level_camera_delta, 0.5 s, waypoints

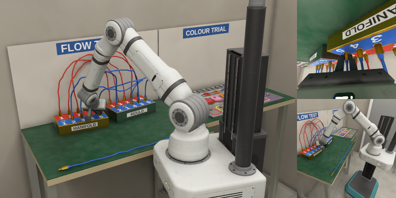R -264 661 1597, 8 66 74, -99 0 11, 14. Base. Camera 1532, -1 35 94, 100 2 0

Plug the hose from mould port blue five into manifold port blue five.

R500498500501500500515 B500500500
